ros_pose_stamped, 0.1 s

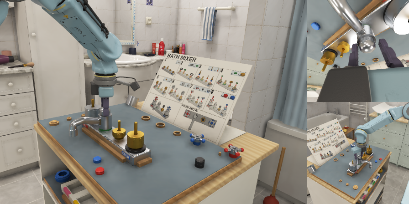R 557 81 915, 0 0 -100, 41 91 0, 45. Base. Camera 188 -541 1179, 64 70 -30, 75 -66 4
pose: {position: {x: 0.5566, y: 0.0814, z: 0.9151}, orientation: {x: -0.210, y: -0.978, z: -0.001, w: 0.001}}
gripper: {position: 0.0454}
base: {forward: 0.0000, left: 0.0000, turn_left: 0.000}

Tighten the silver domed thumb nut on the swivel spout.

pose: {position: {x: 0.5608, y: 0.0840, z: 0.9151}, orientation: {x: -0.115, y: -0.993, z: -0.001, w: 0.001}}
gripper: {position: 0.0054}
base: {forward: 0.0001, left: 0.0000, turn_left: 0.000}
